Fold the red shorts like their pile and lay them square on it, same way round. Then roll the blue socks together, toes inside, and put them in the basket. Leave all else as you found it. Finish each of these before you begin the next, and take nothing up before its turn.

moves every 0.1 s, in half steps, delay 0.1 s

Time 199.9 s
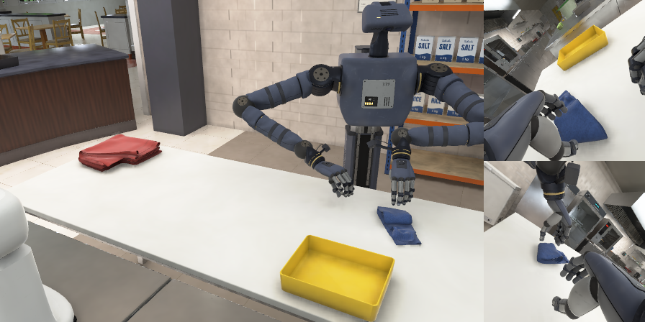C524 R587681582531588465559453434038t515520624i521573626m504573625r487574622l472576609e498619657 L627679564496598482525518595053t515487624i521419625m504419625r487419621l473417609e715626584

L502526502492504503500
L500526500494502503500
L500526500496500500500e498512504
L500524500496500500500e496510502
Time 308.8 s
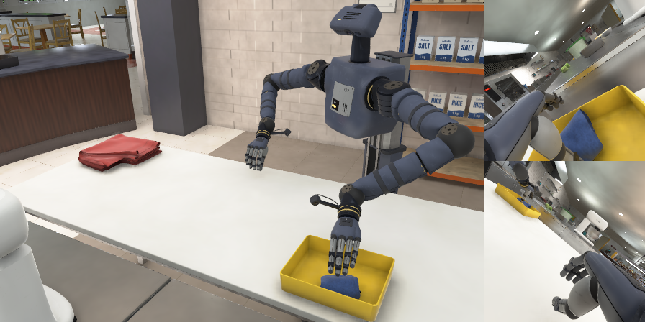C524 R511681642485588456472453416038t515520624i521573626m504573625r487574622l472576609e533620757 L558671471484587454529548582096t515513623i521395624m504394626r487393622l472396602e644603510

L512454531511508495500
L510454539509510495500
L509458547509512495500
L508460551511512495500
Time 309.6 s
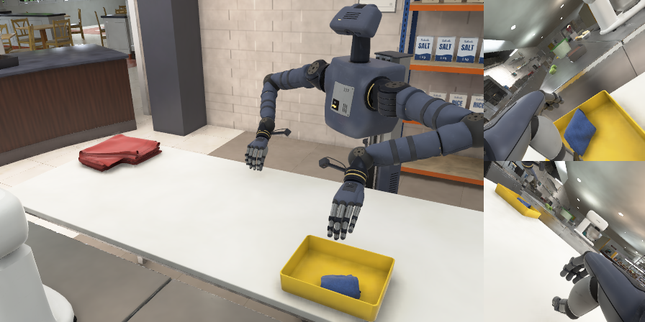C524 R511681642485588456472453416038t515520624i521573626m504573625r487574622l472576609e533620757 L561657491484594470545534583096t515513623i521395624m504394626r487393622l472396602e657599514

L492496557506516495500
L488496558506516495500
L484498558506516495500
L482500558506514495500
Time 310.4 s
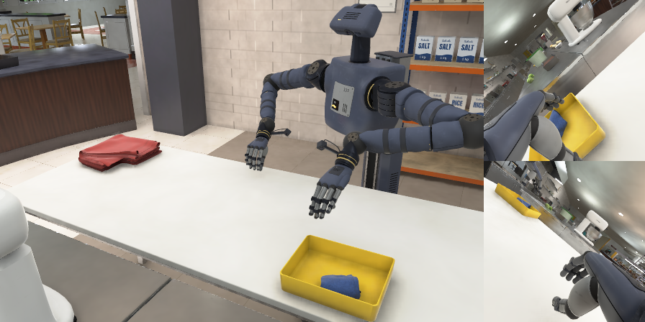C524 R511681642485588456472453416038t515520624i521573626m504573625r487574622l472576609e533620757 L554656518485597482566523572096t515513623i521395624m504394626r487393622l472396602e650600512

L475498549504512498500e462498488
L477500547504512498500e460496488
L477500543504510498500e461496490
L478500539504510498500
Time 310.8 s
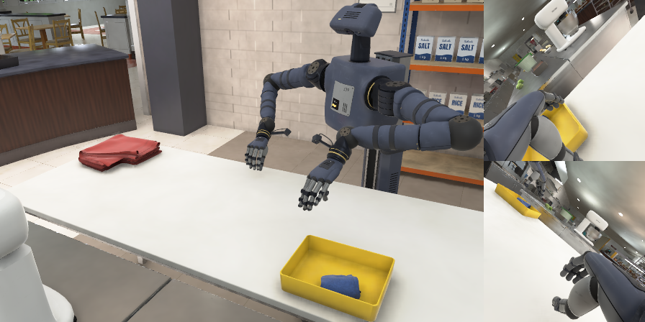C524 R511682642485588456472453416038t515520624i521573626m504573625r487574622l472576609e533620757 L549656527486598486572520567096t515513623i521395624m504394626r487393622l472396602e642599510

L480498534504508498500
L483500528504506498500
L490500515
L496500504500502500500
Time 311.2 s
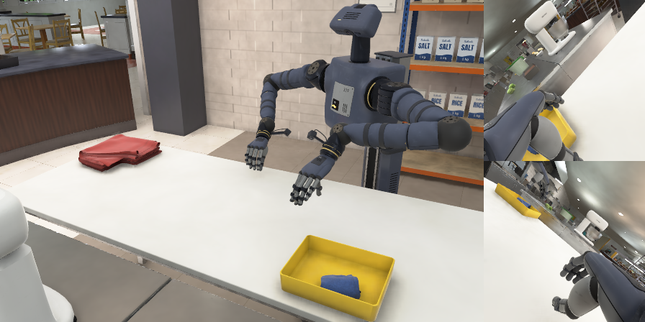C524 R511681642485588456472453416038t515520624i521573626m504573625r487574622l472576609e533620757 L545656534487598489575517563096t515513623i521395624m504394626r487393622l472396602e636599509

hold
L502500500
hold
hold
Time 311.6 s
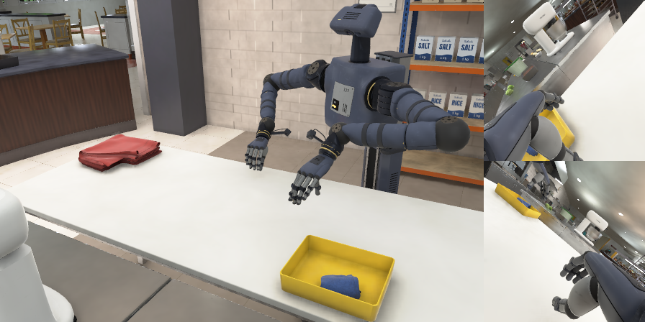C524 R511681642485588456472453416038t515520624i521573626m504573625r487574622l472576609e533620757 L545656534486598489576518563096t515513623i521395624m504394626r487393622l472396602e636599509

hold
hold
hold
hold
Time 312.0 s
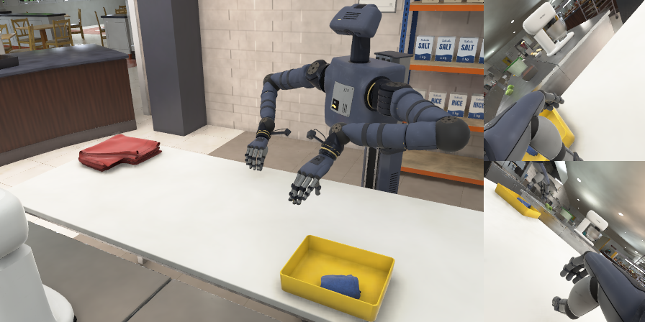C524 R511681642485588456472453416038t515520624i521573626m504573625r487574622l472576609e533620757 L545656534486598489576518563096t515513623i521395624m504394626r487393622l472396602e636599509

hold
hold
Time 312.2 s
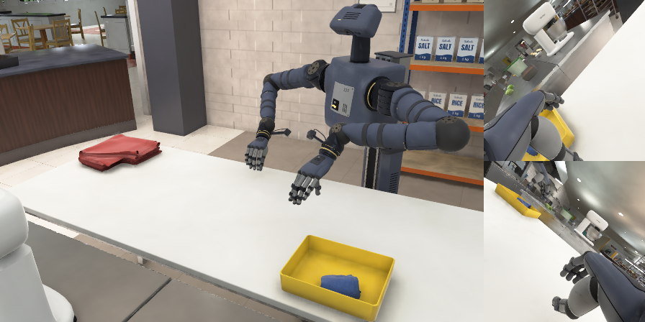C524 R511681642485588456472453416038t515520624i521573626m504573625r487574622l472576609e533620757 L545656534486598489576518563096t515513623i521395624m504394626r487393622l472396602e636599509

hold
hold
hold
hold
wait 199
done
